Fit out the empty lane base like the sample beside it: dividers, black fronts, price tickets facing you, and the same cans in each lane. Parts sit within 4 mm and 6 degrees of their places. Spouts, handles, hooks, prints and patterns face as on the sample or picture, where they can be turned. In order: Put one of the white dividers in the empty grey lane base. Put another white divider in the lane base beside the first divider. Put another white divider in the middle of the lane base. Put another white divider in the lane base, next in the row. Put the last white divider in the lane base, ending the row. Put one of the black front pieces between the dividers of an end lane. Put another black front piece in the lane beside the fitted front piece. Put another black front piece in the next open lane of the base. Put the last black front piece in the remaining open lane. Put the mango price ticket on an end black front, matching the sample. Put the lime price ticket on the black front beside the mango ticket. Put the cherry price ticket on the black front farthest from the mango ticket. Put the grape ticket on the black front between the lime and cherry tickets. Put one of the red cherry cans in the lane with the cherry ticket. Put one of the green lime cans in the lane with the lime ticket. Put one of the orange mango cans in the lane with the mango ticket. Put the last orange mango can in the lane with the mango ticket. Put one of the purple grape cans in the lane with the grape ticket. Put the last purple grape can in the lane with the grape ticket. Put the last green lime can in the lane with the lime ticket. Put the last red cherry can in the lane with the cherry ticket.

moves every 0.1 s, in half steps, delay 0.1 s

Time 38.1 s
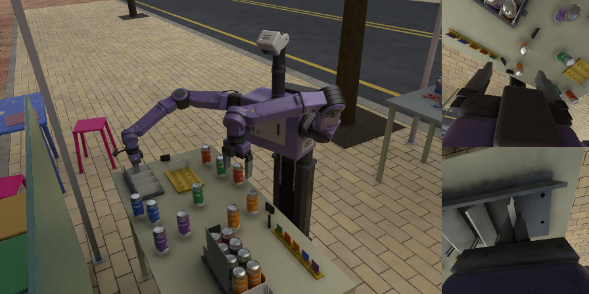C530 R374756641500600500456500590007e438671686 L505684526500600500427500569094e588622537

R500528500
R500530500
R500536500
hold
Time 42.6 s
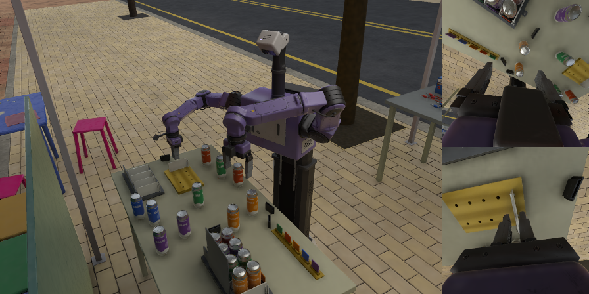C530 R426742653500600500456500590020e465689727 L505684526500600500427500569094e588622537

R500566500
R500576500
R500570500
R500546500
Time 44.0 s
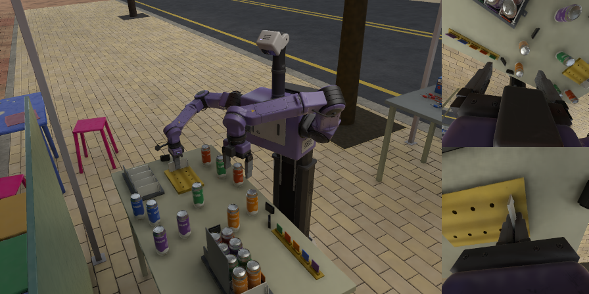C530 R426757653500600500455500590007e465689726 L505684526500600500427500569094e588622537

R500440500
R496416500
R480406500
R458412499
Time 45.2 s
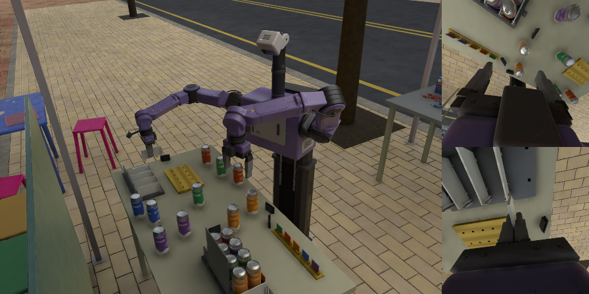C530 R390736654502600500455500590007e449673711 L505684526500600500427500569094e588622537

R393516502
R426530501
R459540501
R482540504
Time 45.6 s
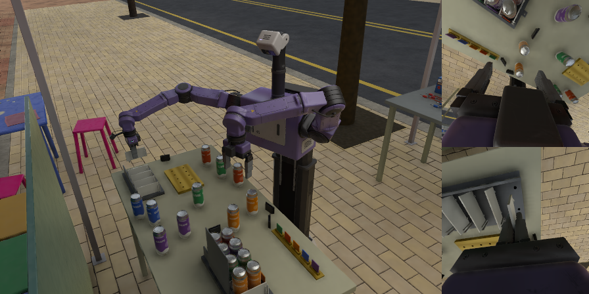C530 R370738654501600500455501590007e441667695 L505684526500600500427500569094e588622537

R495528504
R499514503
hold
hold
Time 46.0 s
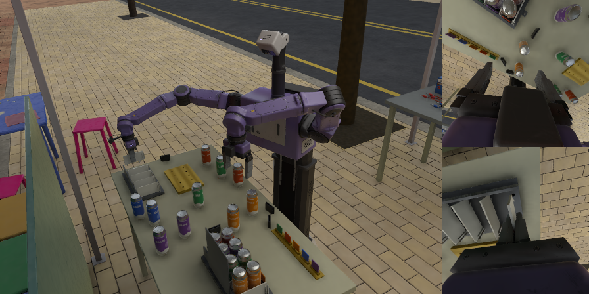C530 R368743654500600500455500589007e440668692 L505684526500600500427500569094e588622537

hold
R500504500
R500512500
R500528500
R502544499
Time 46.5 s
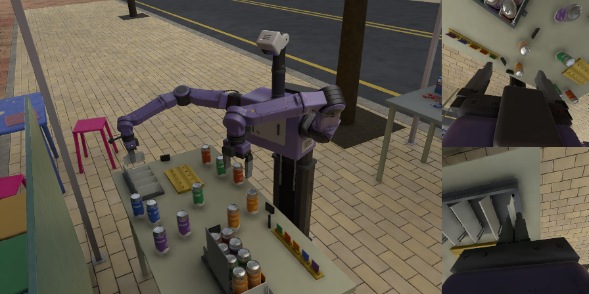C530 R367744654500600500455500589007e440668691 L505684526500600500427500569094e588622537

R502550499
R500548500
R500538500
R500530500
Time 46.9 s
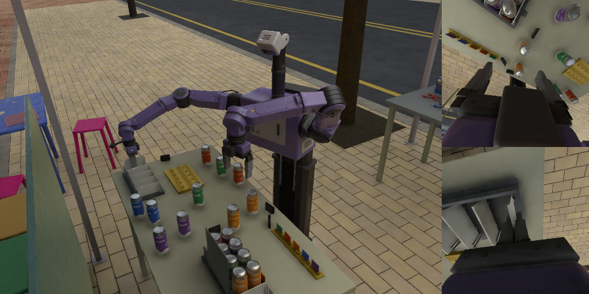C530 R368752654501600500455500590007e439671690 L505684526500600500427500569094e588622537

R502526499
R500526500
R500528500
R500530500
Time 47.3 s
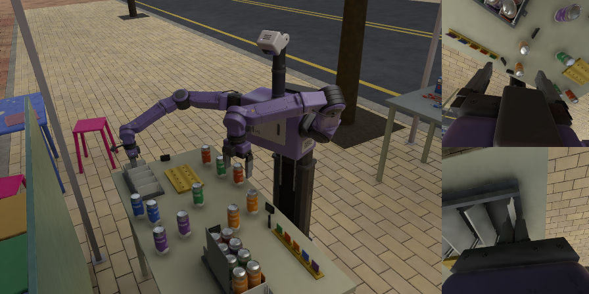C530 R368756654500600500455500590007e439673688 L505684526500600500427500569094e588622537

R500530500
R501536502
hold
hold
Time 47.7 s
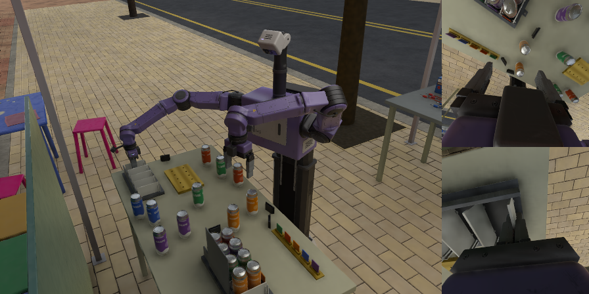C530 R368757654500600500456500590007e438674687 L506684526500600500427500569094e588622537

hold
R501520502
R501506502502500499510
R500502500
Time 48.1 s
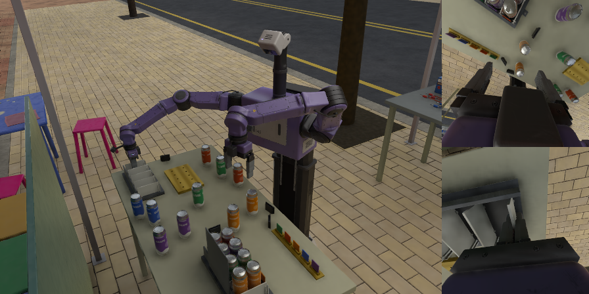C530 R368757654500600500456500590007e438674687 L506684526500600500427500569094e588622537

R497498499500500500500
hold
hold
hold
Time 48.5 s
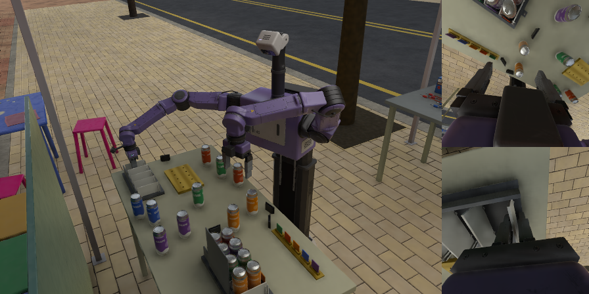C530 R367757654500600501455500590017e438673688 L505684526500600500427500569094e588622537

hold
hold
hold
hold
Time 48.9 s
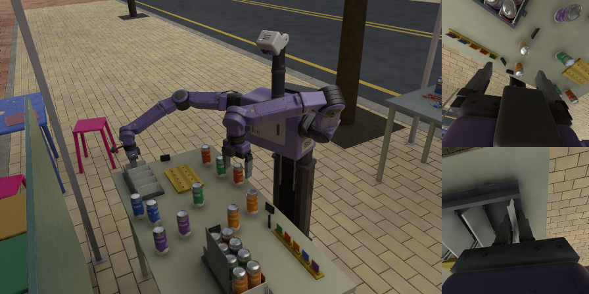C530 R367757654500600500455500590017e439673688 L505684526500600500427500569094e588622537

L504502500
L511506499502502499500
L523512496505504498500e520516477
L537518494510506498500e534530465
